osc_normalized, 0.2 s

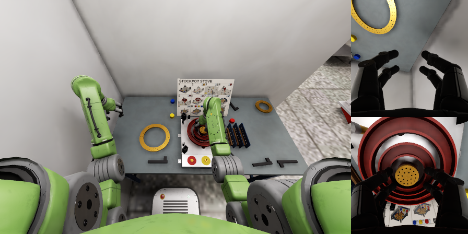R 516 -190 110, 0 0 -100, 17 98 0, 62, tips 19 -40 147, 18 38 147, -18 38 147, -18 -37 147. L 503 342 297, 24 8 -97, -31 95 0, 44, tips 18 31 147, 18 -30 146, -18 -30 146, -18 30 146. Base. Head 0 55. Camera 106 0 839, 57 0 -82, 0 -100 0

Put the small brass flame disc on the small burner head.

[-0.023, 0.303, 0.116, 0.024, 0.001, 0.055, 0.07, -0.002, 0.042, 0.000, 0.000, -0.037, -0.001, 0.000, -0.038, 0.000, 0.000, 0.033, 0.000, 0.005, -0.121, -0.277, -0.021, 0.073, -0.098, 0.27, 0.000, 0.000, 0.000, 0.000, 0.000, 0.000, 0.000, 0.000, 0.000, 0.000, 0.000, 0.000, 0.000, 0.000, 0.000, 0.000, 0.000]
